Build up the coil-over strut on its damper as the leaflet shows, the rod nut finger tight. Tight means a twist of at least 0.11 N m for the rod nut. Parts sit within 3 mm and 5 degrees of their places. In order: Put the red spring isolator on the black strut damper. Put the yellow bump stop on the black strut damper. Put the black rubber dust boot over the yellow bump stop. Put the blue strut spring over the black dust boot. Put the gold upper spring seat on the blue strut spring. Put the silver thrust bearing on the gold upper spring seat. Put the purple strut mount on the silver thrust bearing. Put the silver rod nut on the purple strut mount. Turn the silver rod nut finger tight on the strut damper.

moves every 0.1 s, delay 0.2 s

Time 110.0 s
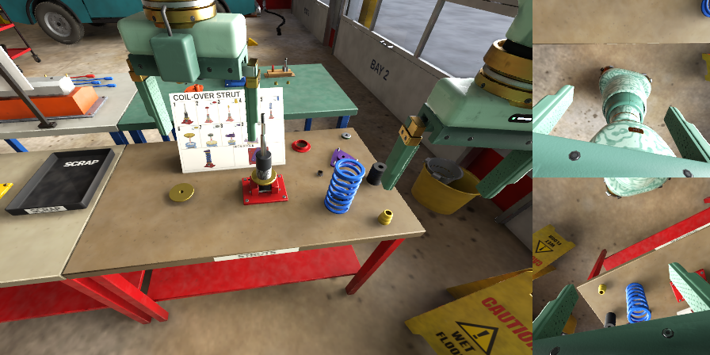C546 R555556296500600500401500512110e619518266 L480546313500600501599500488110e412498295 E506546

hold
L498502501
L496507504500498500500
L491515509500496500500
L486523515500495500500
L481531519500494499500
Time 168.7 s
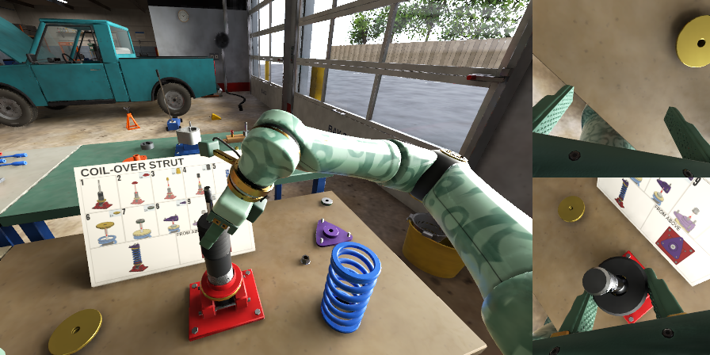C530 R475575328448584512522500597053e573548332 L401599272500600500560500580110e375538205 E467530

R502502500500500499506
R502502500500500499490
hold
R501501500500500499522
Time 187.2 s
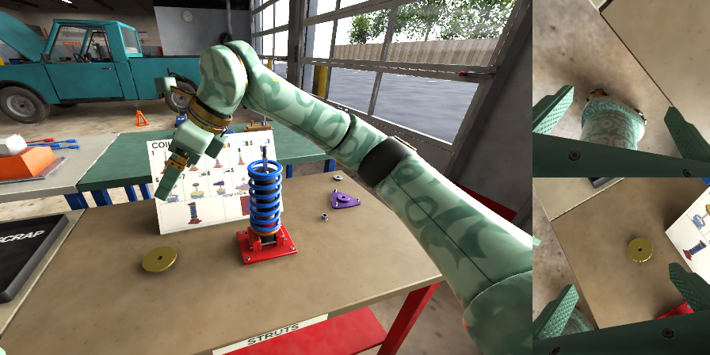C530 R457554341443582502503500600110e551543333 L401599272499600500560500580110e375537205 E467530

R494514502500503500500
R488526502500505499500
R483536502500508499500
R480545503501509499500
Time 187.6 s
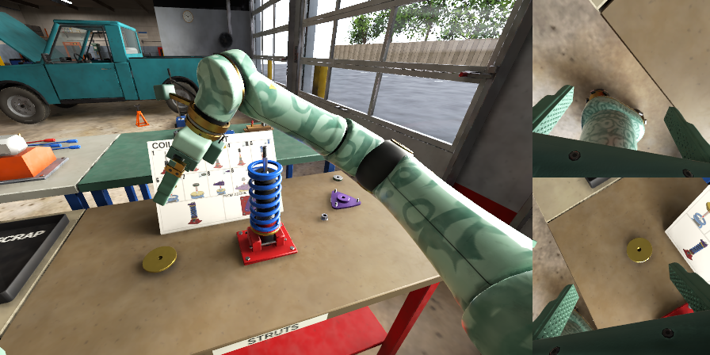C530 R456557342444583503506500600110e551545334 L401599272499600500560500580110e375537205 E467530

R479548505501510500500
R479548505500510500500
R479548506500511499500
R479548507501510499500
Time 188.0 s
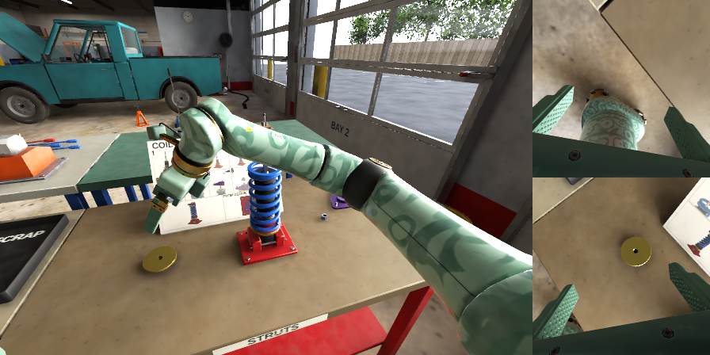C530 R448574343446583510518500598110e546553333 L401599272499600500560500580110e375537205 E467530

R479548509501510500500
R481549511500510500500
R482547512500510499500
R485541513501509499500
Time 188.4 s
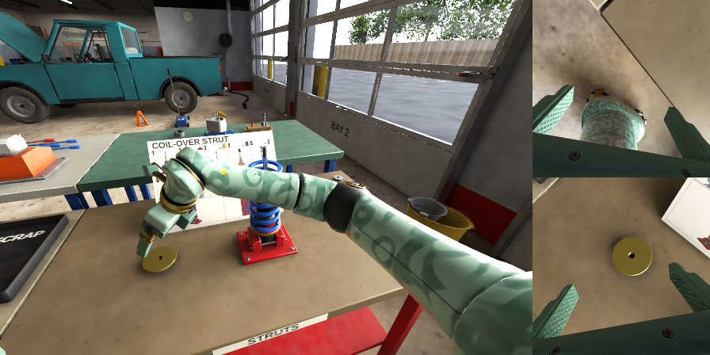C530 R438597347449584518534500594110e538563330 L401599272499600500560500580110e375537205 E467530

R488533513501508500500
R494523511501506500500
R497514508500504500500
R499506504
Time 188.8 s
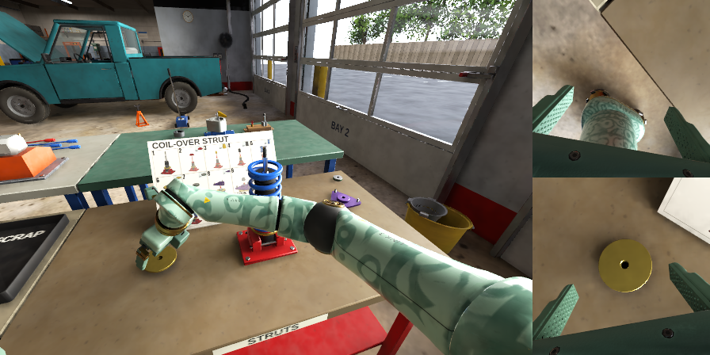C530 R432613353453585524545500589110e529571326 L401599272499600500560500580110e375537205 E467530

R500501501
hold
hold
hold
hold
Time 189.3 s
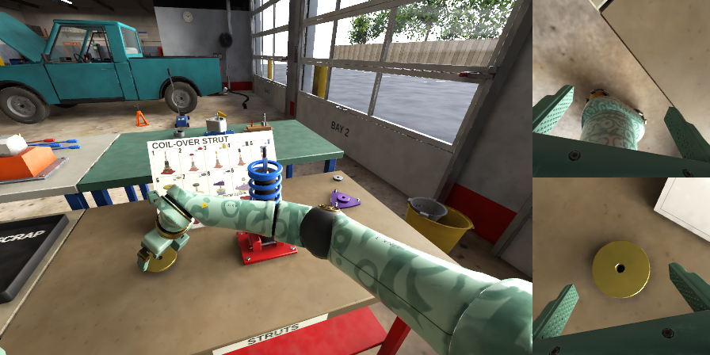C530 R431616354453585525547500588110e528572325 L401599272499600500560500580110e375537205 E467530

R497502501
R493506503
R489513504501500500500
R488517504
R490517504
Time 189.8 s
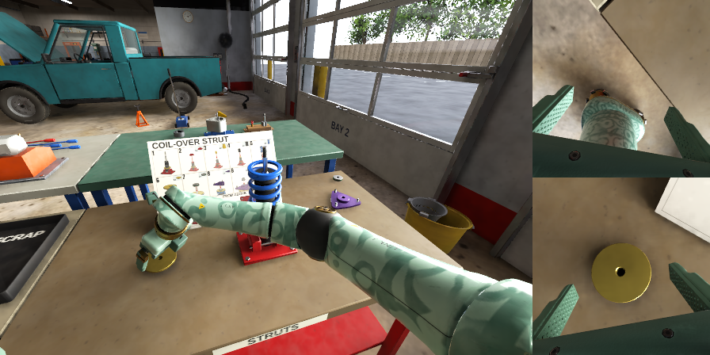C530 R429618355453585525547500588110e526573324 L401599272499600500560500580110e375537205 E467530

R493515503500500501492
R497510501
R499506500
hold
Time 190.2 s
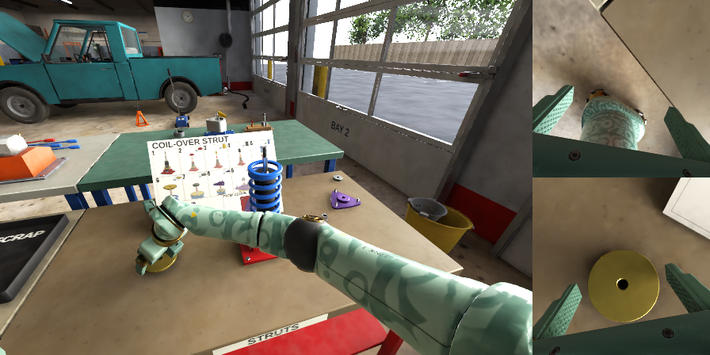C530 R426624357453585525547500588102e520575320 L401599272499600500560500580110e375537205 E467530

R500501499
hold
R501500500500500500460
R501499500500500500460
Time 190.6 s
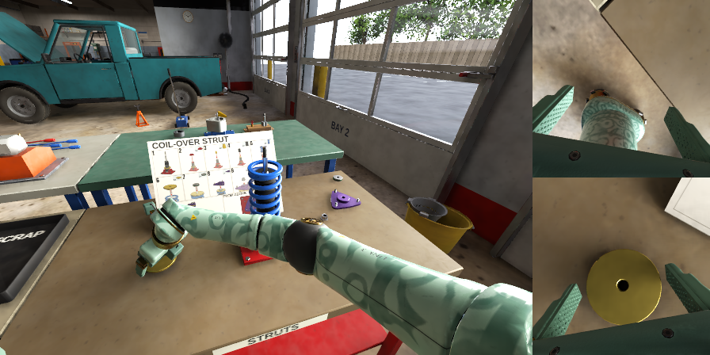C530 R425626357453585525547500588102e520576320 L401599272499600500560500580110e375537205 E467530

R500499500500500500460
R500499499501500500490
R500499499501500500490
R501499500500500500490
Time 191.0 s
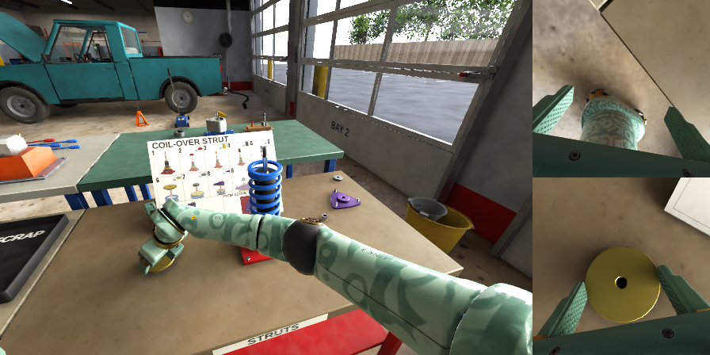C530 R425626357453585525547500588084e520576320 L401599272499600500560500580110e375537205 E467530

hold
R500499500
hold
hold
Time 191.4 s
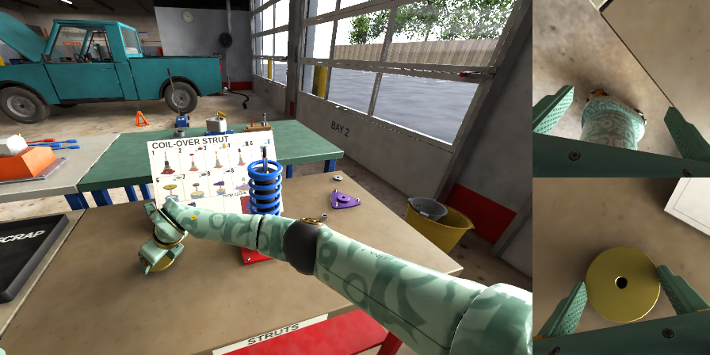C530 R425626357453585525547500588084e520576320 L401599272499600500560500580110e375537205 E467530

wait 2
R501492499
R502483498
R505467495
R510454490500499500500
R516444482500497500500
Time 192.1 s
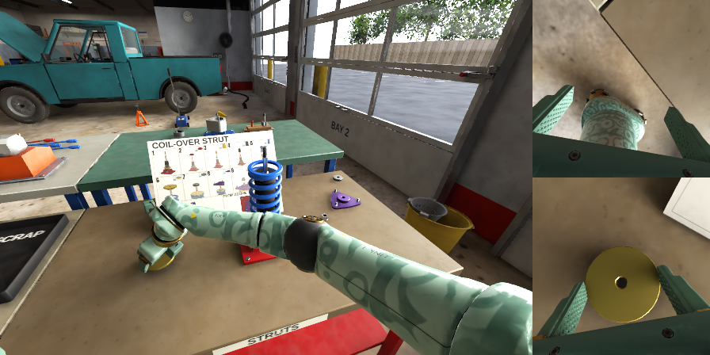C530 R426623356453585525547500588084e520575321 L401599272500600500560500580110e375537205 E467530

R522440476499495500500
R526439471499495500500
R528441468499494499500
R530443466499494499500
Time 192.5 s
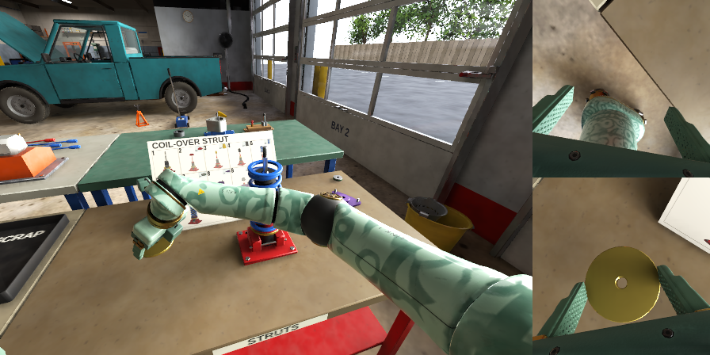C530 R432602350452584524544500590084e529565327 L401599272500600500560500580110e375537205 E467530

R531444465499494500500
R532445464499494500500
R532446462499494499500
R532447461499495499500
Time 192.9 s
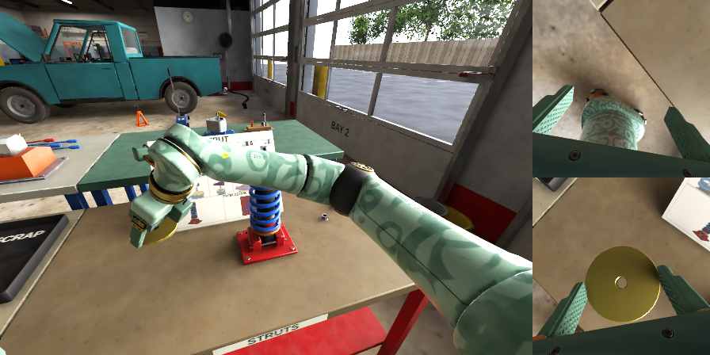C530 R444578336450584520536500593084e540553332 L401599272500600500560500580110e375537205 E467530

R532449462500495500500
R531454464500495500500
R528461468499495499500e508479498
R522468474499496499500
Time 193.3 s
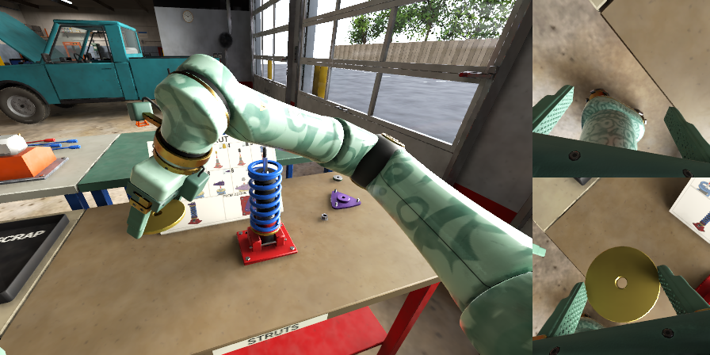C530 R457557321449584516529500596084e548540333 L401599272500600500560500580110e375538205 E467530

R517475479499497500500
R512483485500498500500
R508489491
R504495495
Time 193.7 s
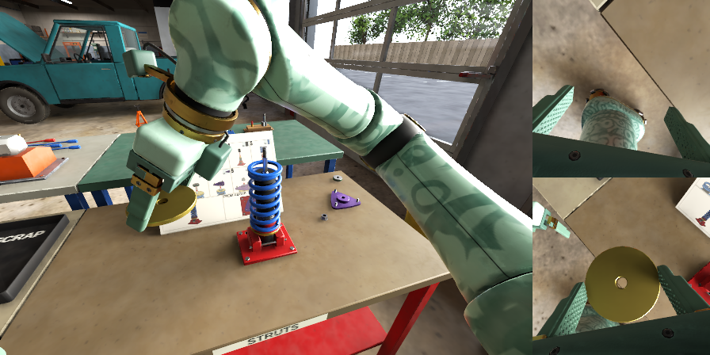C530 R466544310448585513524500597084e550533333 L401599272499600500560500580110e375538205 E467530

hold
hold
R500498500
hold
